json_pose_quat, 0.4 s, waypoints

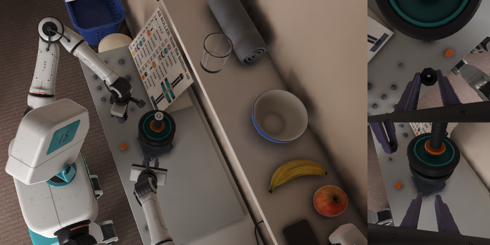R 387 -3 216, 31 53 -79, 87 -50 1, 29. L 349 237 175, 0 0 -100, -60 -80 0, 37. Base. Camera 186 -373 1586, 26 32 -91, 92 -38 13
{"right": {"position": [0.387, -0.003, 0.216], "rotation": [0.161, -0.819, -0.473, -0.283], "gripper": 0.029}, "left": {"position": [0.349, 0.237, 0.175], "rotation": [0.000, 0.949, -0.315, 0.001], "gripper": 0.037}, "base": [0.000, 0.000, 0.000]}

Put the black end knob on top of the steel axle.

{"left": {"position": [0.367, 0.238, 0.243], "rotation": [-0.002, 0.995, 0.101, -0.003], "gripper": 0.027}}
